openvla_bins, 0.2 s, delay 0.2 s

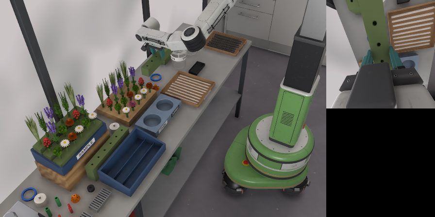R -27 -314 2071, 16 55 82, 86 33 -39, 48. Base. Camera 2192, -5 -71 -70

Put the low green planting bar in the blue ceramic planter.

136 158 105 128 128 128 119 128 128 128
